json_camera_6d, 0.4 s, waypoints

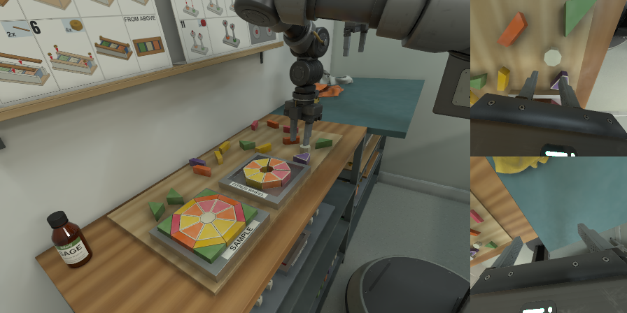R 497 -442 1026, 10 88 47, 77 -36 52, 110. L 210 -56 798, 2 90 43, 62 33 -71, 41. Base. Camera 420, -10 -88 -47
{"right": {"position": [0.497, -0.442, 1.026], "rotation": [-0.629, -0.315, 0.711, 0.771, -0.365, 0.522], "gripper": 0.110}, "left": {"position": [0.210, -0.056, 0.798], "rotation": [0.786, -0.278, 0.553, 0.618, 0.327, -0.715], "gripper": 0.041}, "base": [0.000, 0.000, 0.000]}

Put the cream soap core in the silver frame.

{"right": {"position": [0.497, -0.442, 1.026], "rotation": [-0.629, -0.315, 0.711, 0.771, -0.365, 0.522], "gripper": 0.110}, "left": {"position": [0.233, -0.059, 0.817], "rotation": [0.760, -0.371, 0.534, 0.643, 0.308, -0.701], "gripper": 0.041}, "base": [0.000, 0.000, 0.000]}
